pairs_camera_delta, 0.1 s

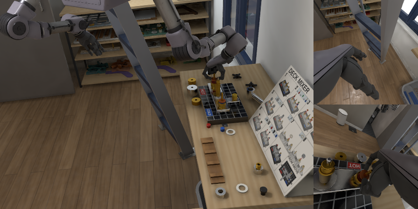R 284 -123 1528, 10 83 55, -88 -19 44, 13, tips 15 26 108, 22 64 109, 5 45 65, -12 42 57, -28 39 52. L -298 -275 1627, 56 79 24, 5 25 -97, 96, tips 15 12 123, 26 -105 124, 5 -106 125, -16 -106 122, -40 -102 103. Base. Camera 867, -10 -83 -56

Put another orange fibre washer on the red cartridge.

R: position x=+1 y=+9 z=+6 rotation rx=+0.0 ry=+0.1 rz=-0.1 grip=+2 thumb thumb_x=+0 thumb_y=-2 thumb_z=+0 index index_x=+0 index_y=+0 index_z=+0 middle middle_x=+0 middle_y=+0 middle_z=+0 ring ring_x=+0 ring_y=-1 ring_z=+0 little little_x=+0 little_y=+0 little_z=+0 | L: position x=+0 y=+0 z=+0 | base forward=+0 left=+0 turn_left=+0.0
